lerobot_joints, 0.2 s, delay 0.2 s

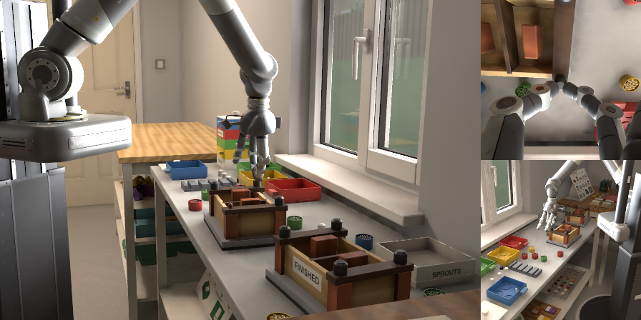R joints -31 36 22 109 -31 45 -79, 397 390 899, -1 1 -100, -67 74 1, 4, tips 0 -15 176, 30 123 158, 0 13 178, -30 123 158. Torso joints 779. Base. Camera 957 -800 1176, -45 87 -18, 89 46 0
{"j1.pos": -30.6, "j2.pos": 35.6, "j3.pos": 22.3, "j4.pos": 109.4, "j5.pos": -31.3, "j6.pos": 44.8, "j7.pos": -79.0, "grip.pos": 3, "thumb_x.pos": 0.0, "thumb_y.pos": -14.8, "thumb_z.pos": 175.6, "index_x.pos": 30.3, "index_y.pos": 123.4, "index_z.pos": 158.1, "middle_x.pos": 0.0, "middle_y.pos": 12.9, "middle_z.pos": 178.2, "ring_x.pos": -30.3, "ring_y.pos": 123.4, "ring_z.pos": 158.2, "t1.pos": 778.8, "forward.pos": 0.0, "left.pos": 0.0, "turn_left.pos": 0.0}

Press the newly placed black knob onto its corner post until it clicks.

{"j1.pos": -31.3, "j2.pos": 37.4, "j3.pos": 21.5, "j4.pos": 109.3, "j5.pos": -31.8, "j6.pos": 42.9, "j7.pos": -77.7, "grip.pos": 3, "thumb_x.pos": 0.0, "thumb_y.pos": -14.8, "thumb_z.pos": 175.5, "index_x.pos": 30.3, "index_y.pos": 126.3, "index_z.pos": 155.1, "middle_x.pos": 0.0, "middle_y.pos": 12.7, "middle_z.pos": 178.2, "ring_x.pos": -30.3, "ring_y.pos": 126.8, "ring_z.pos": 154.9, "t1.pos": 778.6, "forward.pos": 0.1, "left.pos": 0.0, "turn_left.pos": 0.0}
